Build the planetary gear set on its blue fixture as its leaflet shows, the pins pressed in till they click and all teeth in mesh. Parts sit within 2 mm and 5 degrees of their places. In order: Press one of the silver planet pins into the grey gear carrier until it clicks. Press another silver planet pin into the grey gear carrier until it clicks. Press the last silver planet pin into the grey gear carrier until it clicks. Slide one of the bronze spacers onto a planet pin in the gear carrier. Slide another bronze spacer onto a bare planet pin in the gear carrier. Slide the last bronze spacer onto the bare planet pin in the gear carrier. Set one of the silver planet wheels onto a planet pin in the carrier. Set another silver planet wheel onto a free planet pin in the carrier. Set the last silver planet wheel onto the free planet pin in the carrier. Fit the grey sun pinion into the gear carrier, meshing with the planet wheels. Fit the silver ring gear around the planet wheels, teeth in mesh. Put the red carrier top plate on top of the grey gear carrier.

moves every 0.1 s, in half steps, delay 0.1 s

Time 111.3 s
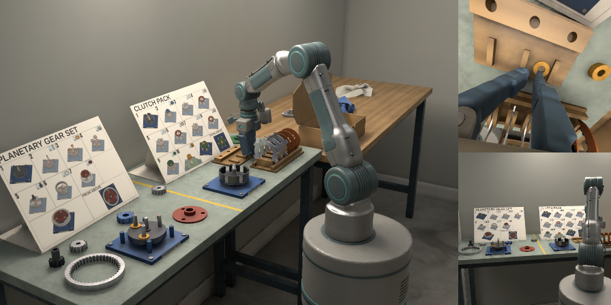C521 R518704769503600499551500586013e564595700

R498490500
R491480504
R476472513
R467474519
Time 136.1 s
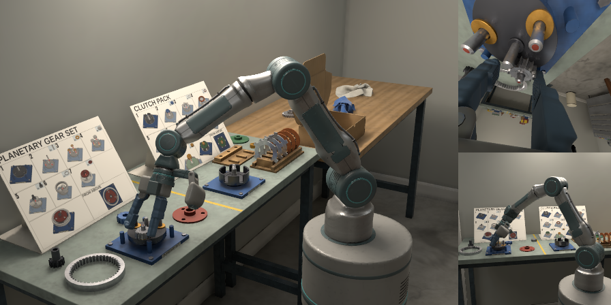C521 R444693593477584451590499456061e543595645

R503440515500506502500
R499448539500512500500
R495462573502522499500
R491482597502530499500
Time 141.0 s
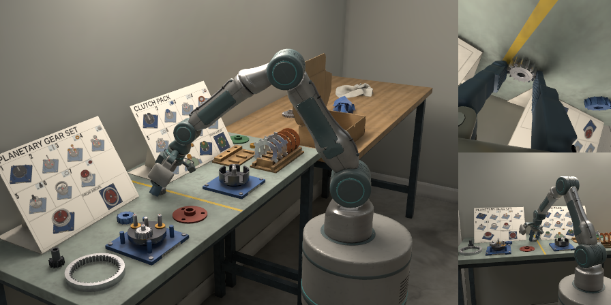C521 R434704687452587507486500401049e544594667

R502460482
R500462457500498500500
R496462429
R495464408500496500500
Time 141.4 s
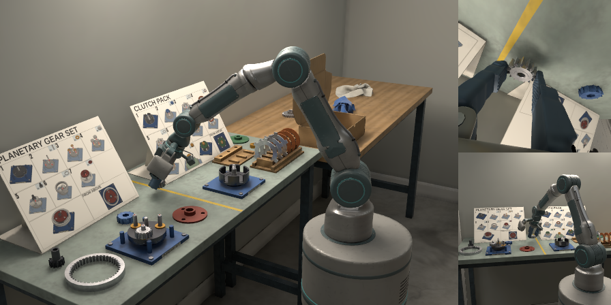C521 R434697683452587506487500401049e548592665

R494466398500494500500
R495470392500494500500
R493470391500494502500
R493470391500494502500
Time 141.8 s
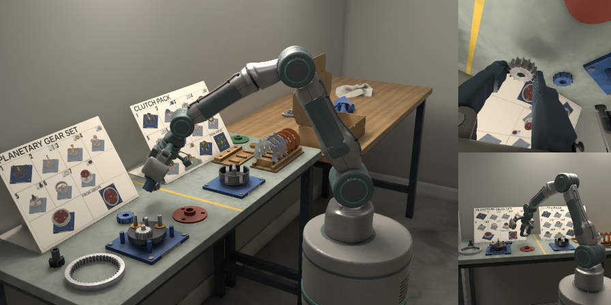C521 R433691663452587505490500401049e550591658

R494470394498494500500
R495470392498494500500
R493470393500494500500
R493472391
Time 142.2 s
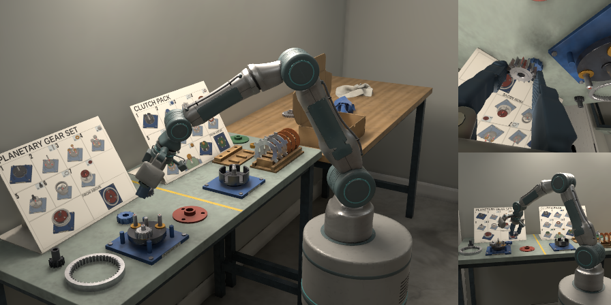C521 R431685640452587503493500400049e550591651

R494476394500496500500
R495482400498494501500
R497488411
R499500436
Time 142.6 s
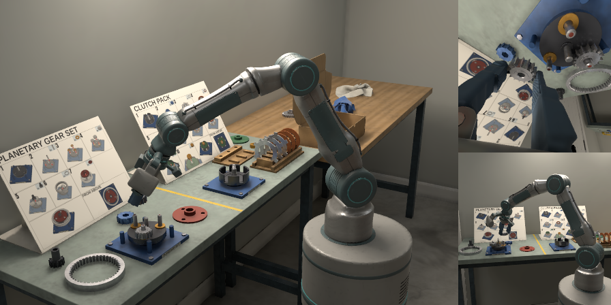C521 R429681618451587502496501400049e548593643

R499506461
R501506486
hold
hold
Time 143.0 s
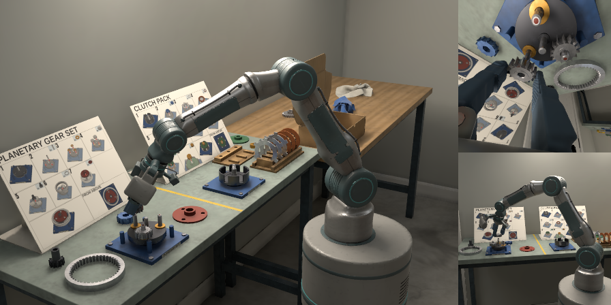C521 R429682608451587501497500400049e546594639

hold
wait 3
R500502498
R500510498
R500514498
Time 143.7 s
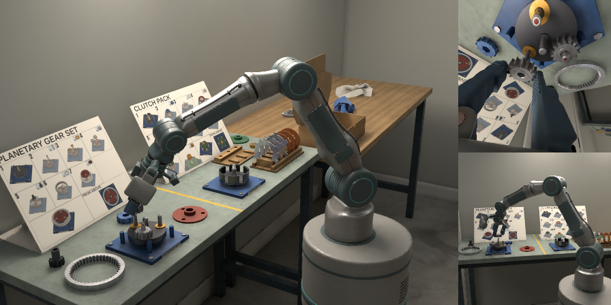C521 R428683608451587501497500400049e546595639

R502512500
R504516501
R506522501
R504528499
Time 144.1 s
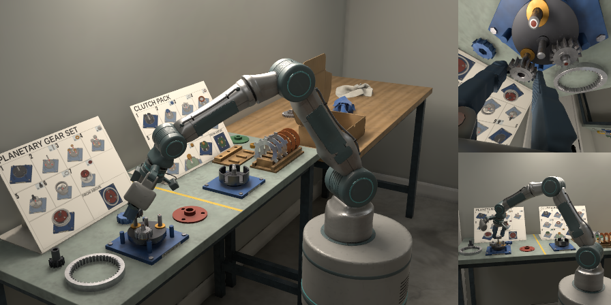C521 R428686608451587501497500400049e544595639

R502524499
R504518501
R504512501
R504504501
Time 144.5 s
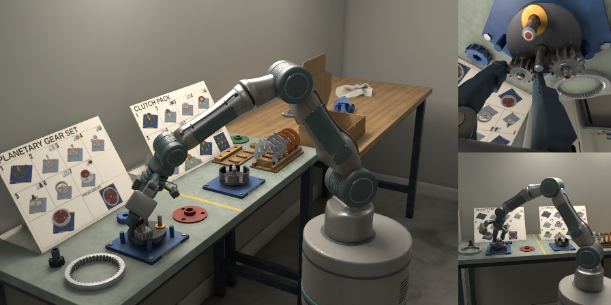C521 R428692608451587501497500400049e543596638

hold
hold
R502496500500500500511
hold
hold
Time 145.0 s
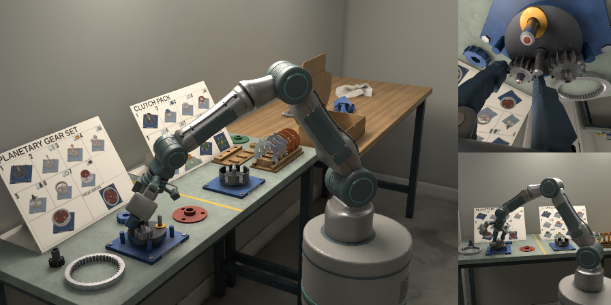C521 R429693608451587501497500400049e542597638

hold
R502494500
R502478499
R504460501
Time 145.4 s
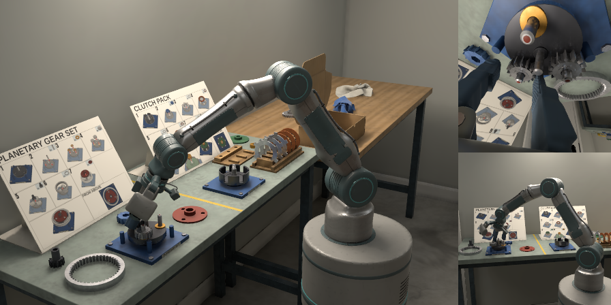C521 R428693608451587501497500400060e542597638

R508448508
R515448522
R527456552
R541468580501498502500
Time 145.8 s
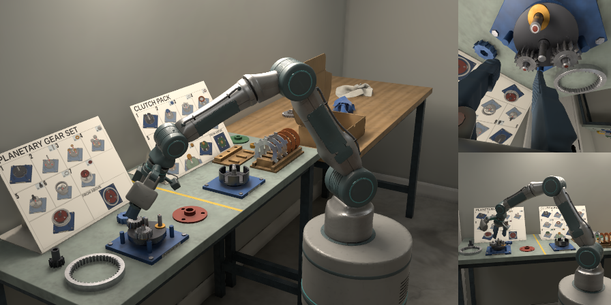C521 R430685609451587501497500400060e546594640

R549482598
R552490603
R551496605500500502500
R553496607501498502500
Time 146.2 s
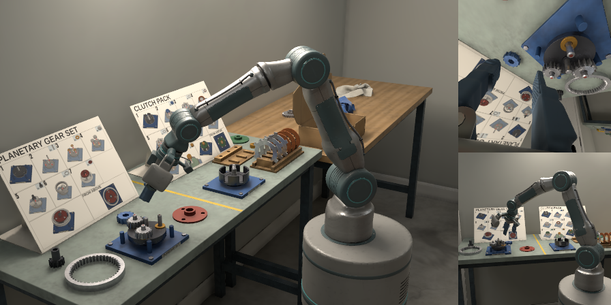C521 R438680628450587501498500400060e557588648

R553496607501498502500
R553496605
R551496605500498502500
R551496605501498502500
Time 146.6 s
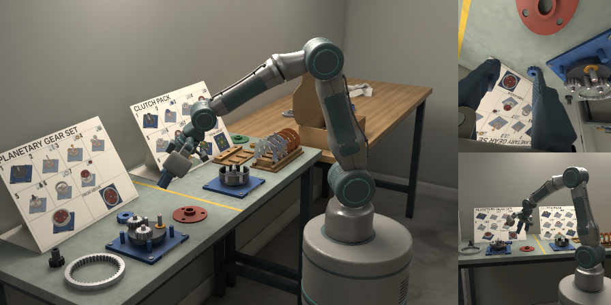C521 R448680650448586500500500400060e569584655

R553496605501498502500
R553496605501498502500
R551496607501498502500
R551496607501498502500
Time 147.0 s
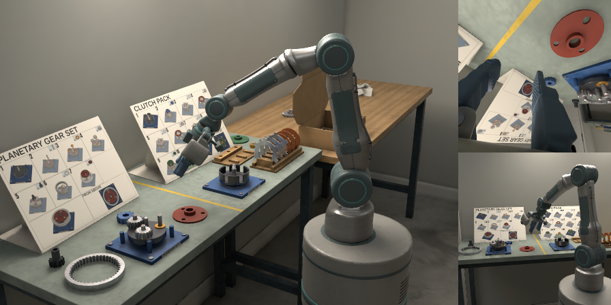C521 R458679671446584498502499400060e578582659

R551496605501498502500
R551496605501498502500
R551498605501498502500
R549498606501498502500
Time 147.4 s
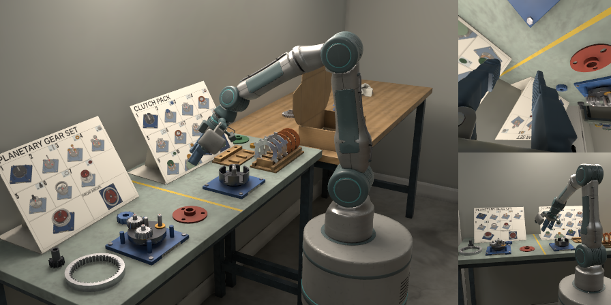C521 R468679693444583497504499400060e583581661

R546498608501498502500
R544498607501498502500
R542498609501498502500
R540498608501498502500
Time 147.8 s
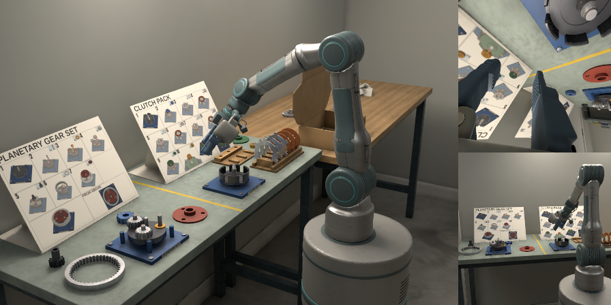C521 R477679713442582496505499400060e582582666

R536498609501498502500
R533500611501498502500
R533500611501498502500
R533500611501498502500
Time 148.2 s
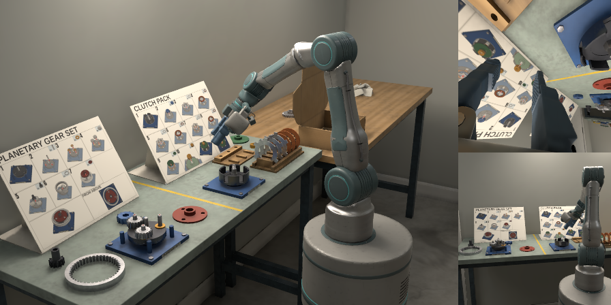C521 R485679739440580495508499400060e578584676

R533498611501498502500
R531500610501498502500
R532500608
R532500608501500502500
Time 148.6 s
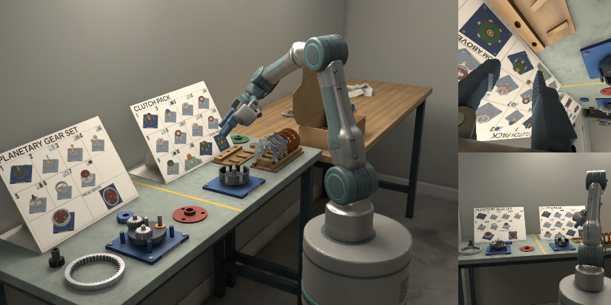C521 R492679762439579493510499400060e575588690

R532498608501500502500
R531498610501500502500
R525500611501498502500
R517506611
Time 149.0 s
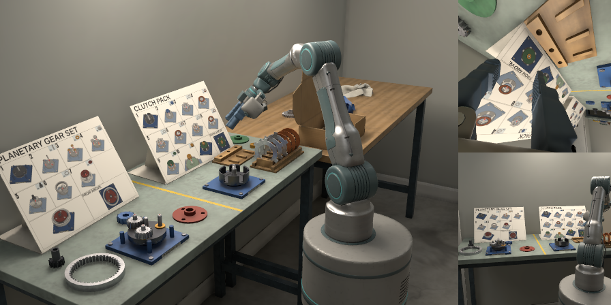C521 R498680785438578493511499401060e574596707

R500514611501500502500
R483520607
R459530595501500502500
R439536584
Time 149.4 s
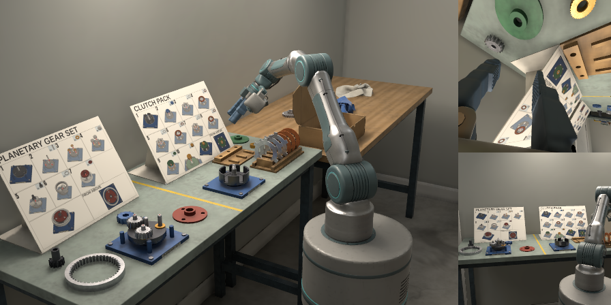C521 R499683809437577492512499401060e571611725

R428540571
R430538559
R448530539
R466522523
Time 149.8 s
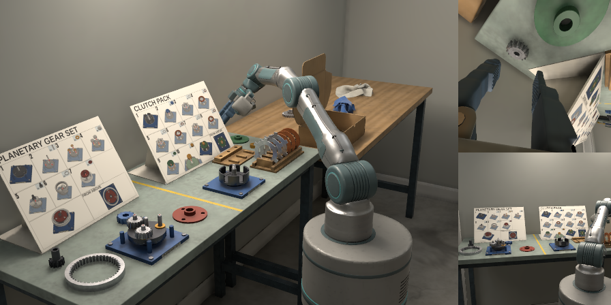C521 R486691824437577491513499401060e562635741

R484508508
hold
hold
hold
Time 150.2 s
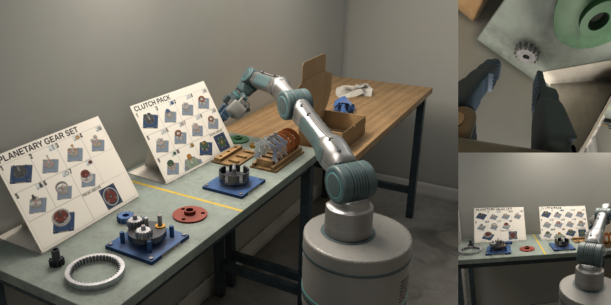C521 R481695828437577492512500401060e559645745

hold
hold
R500496492
hold
hold
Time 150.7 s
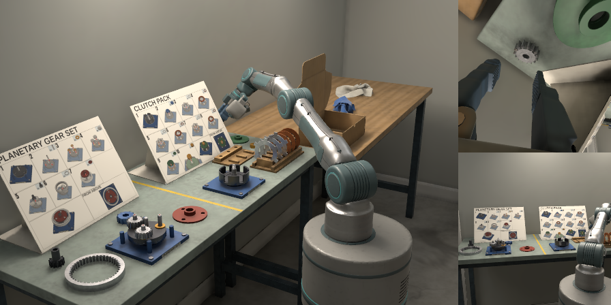C521 R481695827436577492512500401060e559644744

hold
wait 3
R501512496
R501526496
R500538498
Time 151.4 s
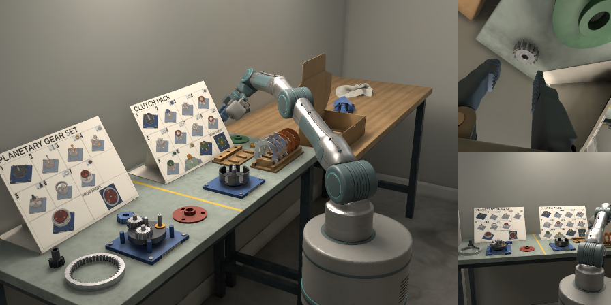C521 R481697827436577492512500401060e559643744

R500538498
R500532498
R500522498
R500510498
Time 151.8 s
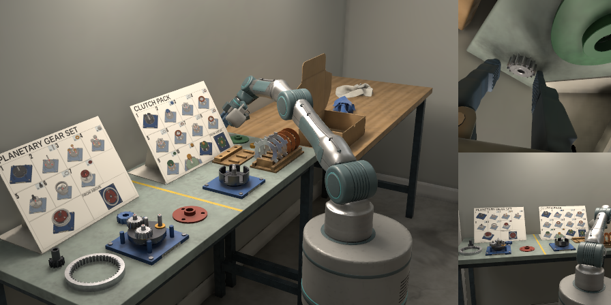C521 R481704828436577492512500401060e559645745

hold
hold
hold
R503496497502500500460
R503496497502500500460
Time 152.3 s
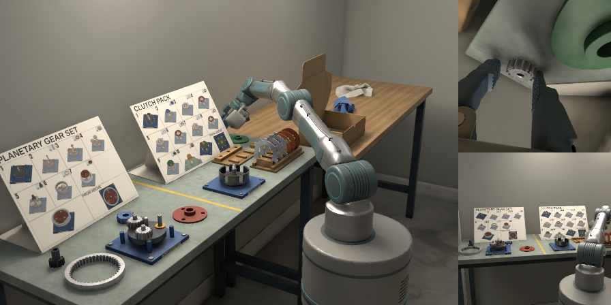C521 R481705828436577492512500401060e559645745

R501496496500500500460
R501496496500500500490
R501494496500500500490
R501480496500500500490
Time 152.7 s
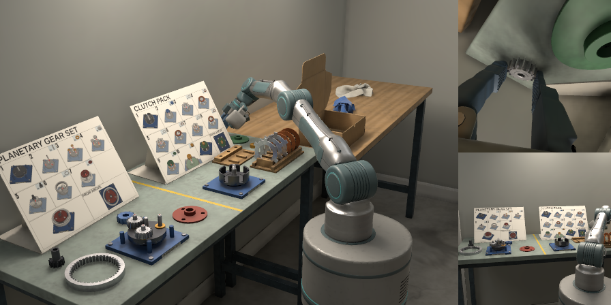C521 R481705828436577493512500401049e559645745

R503464495
R514450483
R531442466
R550436446
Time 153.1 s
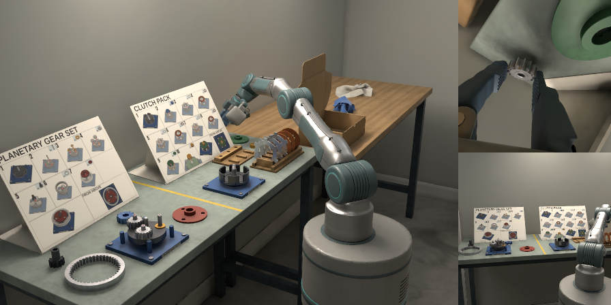C521 R481701828436577492512500401049e559642743

R564434431
R567438419
R564444412
R548454401500496498500
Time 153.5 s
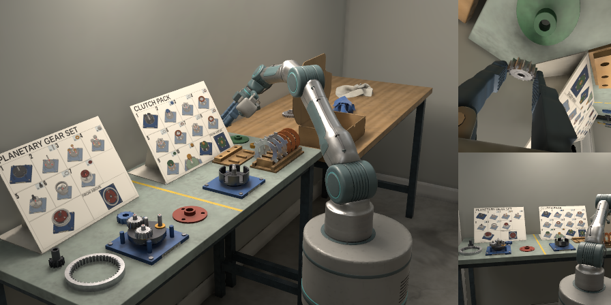C521 R493688815436576493511501401049e568618731

R530462390
R506476382499494498500
R487488382498494500500
R470500384498492500500
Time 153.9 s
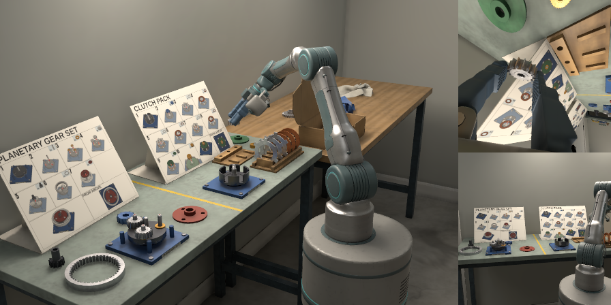C521 R500680793436577492513501401049e573600713

R461504386
R457508389500492500500
R455508388500492500500
R455508388500492500500
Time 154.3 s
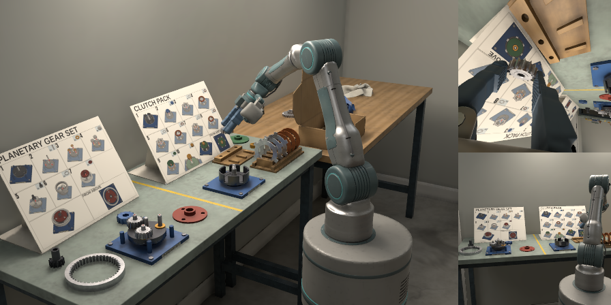C521 R493682770437577490517501402049e573592699

R457508387500492500500
R457508387500492500500
R457508389498492500500
R457506389498492500500
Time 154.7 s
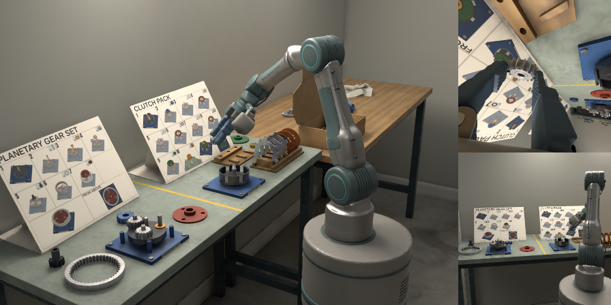C521 R484684748438577486522501403049e573588687

R459506387500492502500
R461504386500492502500
R464502384500492502500
R466498385500492500500
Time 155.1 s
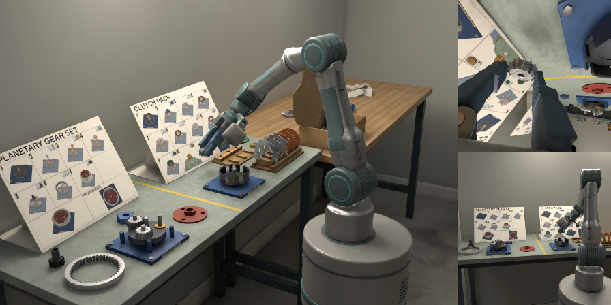C521 R475686725438577483527501404049e573585678

R468494383500492500500
R473492382498492500500
R474490383498492501500
R478490384500490502500
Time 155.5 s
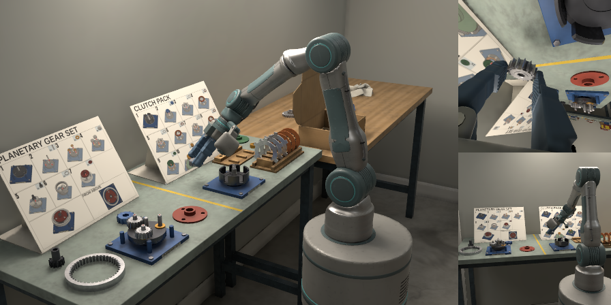C521 R469686704440577481532501405049e575583670

R478488384500490502500
R478488384500492500500
R476486383498492500500
R476486383498492500500
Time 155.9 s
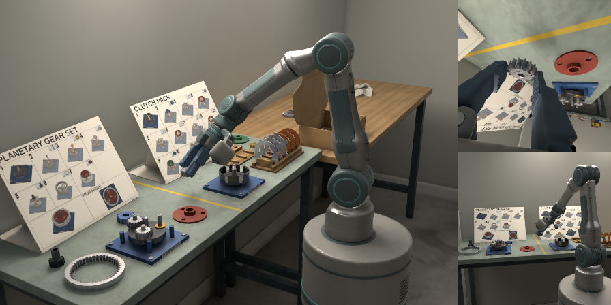C521 R463685677441577477537501407049e577582663

R476486383498492501500
R478486384500494502500
R478486384500494502500
R476486385500494502500
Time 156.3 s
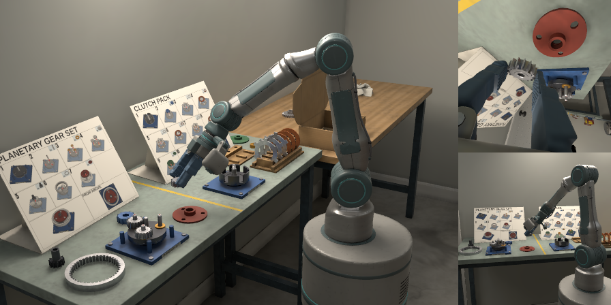C521 R458683652442577474542501409049e577582659

R476486385498494500500
R478488384498494500500
R478486386498494501500
R479490390
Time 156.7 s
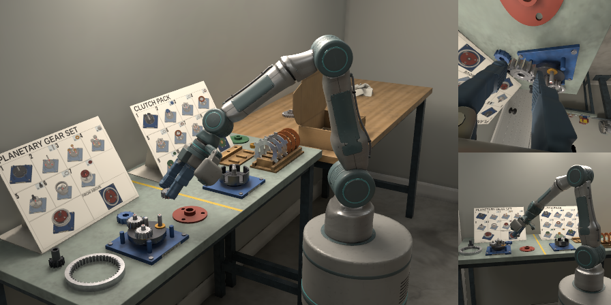C521 R454681628443577472545501411049e573583655

R480496403500496500500
R484504428
R489510458
R498506483
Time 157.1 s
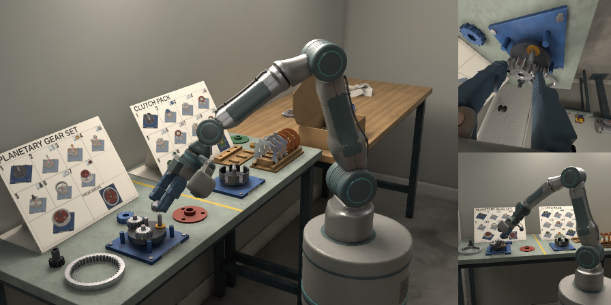C521 R450681608444578471547501412049e567585650

hold
R502496500
hold
hold
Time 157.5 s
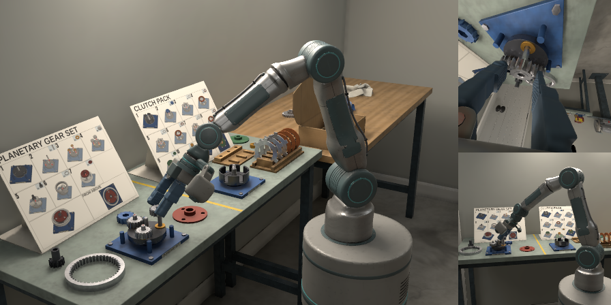C521 R449683606444577470548500412049e566585649

R504496501500500502500
hold
hold
hold
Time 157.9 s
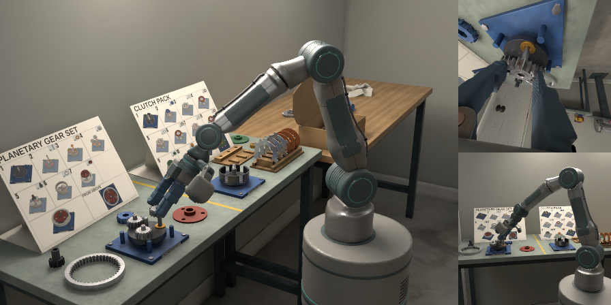C521 R449683606444577470548500412049e566585649

hold
R501496502
R503494505
hold
R503496505
hold
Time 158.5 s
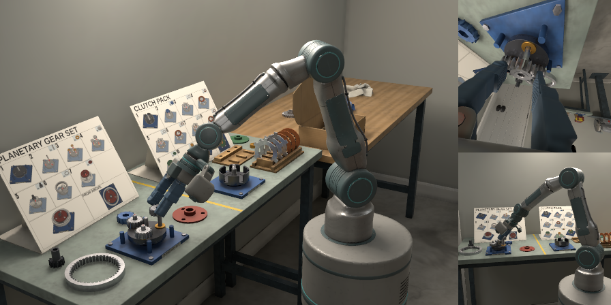C521 R449683606444577470548500412049e566585649

hold
R507498504500496500500
R511502505500490500500
R511506505
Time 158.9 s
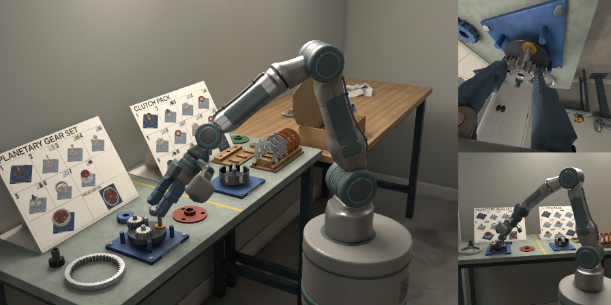C521 R449683607444577469548500412049e566585649

R505510503
R504518501
R502524500
R502526500
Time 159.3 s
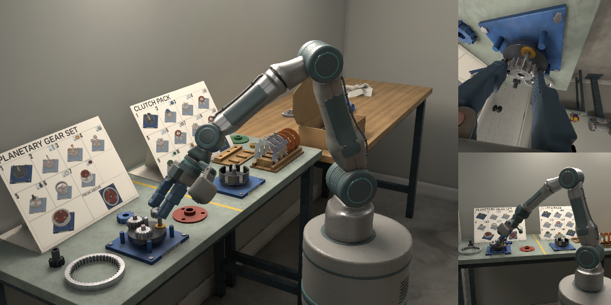C521 R450686607445577467551500414049e565585649

R502524500
R504518501
R504514501
hold
